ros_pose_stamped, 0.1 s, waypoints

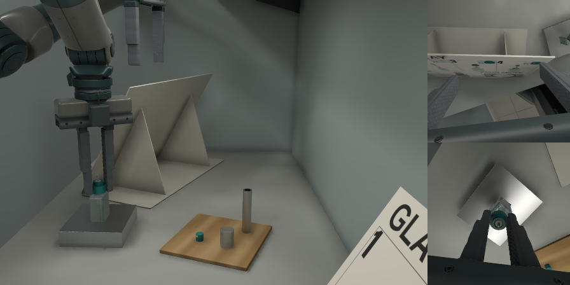R 400 92 94, 0 0 -100, 72 69 0, 26. L 404 331 319, 0 0 -100, 0 -100 0, 128. Camera 797 -583 367, -24 94 -24, 97 25 1
right_pose: {position: {x: 0.4003, y: 0.0925, z: 0.0942}, orientation: {x: -0.391, y: -0.920, z: 0.001, w: 0.001}}
right_gripper: {position: 0.0261}
left_pose: {position: {x: 0.4043, y: 0.3315, z: 0.3195}, orientation: {x: 1.000, y: 0.000, z: -0.001, w: 0.001}}
left_gripper: {position: 0.1280}

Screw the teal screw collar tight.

right_pose: {position: {x: 0.4006, y: 0.0925, z: 0.0943}, orientation: {x: -0.401, y: -0.916, z: 0.001, w: 0.000}}
right_gripper: {position: 0.0361}
left_pose: {position: {x: 0.4044, y: 0.3312, z: 0.3195}, orientation: {x: 1.000, y: 0.000, z: -0.001, w: 0.000}}
